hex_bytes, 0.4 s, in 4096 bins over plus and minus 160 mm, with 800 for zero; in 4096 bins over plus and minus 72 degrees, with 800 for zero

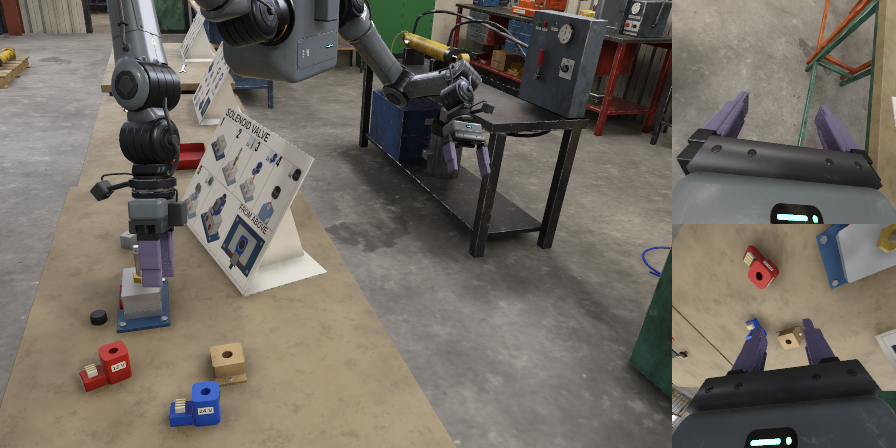R -258 471 728, 5 95 -30, 1 30 95, 51. L 363 490 1305, 12 73 -68, -91 -19 -37, 94. Base. Camera 619, 2 45 89, 100 -5 0

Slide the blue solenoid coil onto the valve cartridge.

6154F797C90F84337773C800800800800800800000800800800
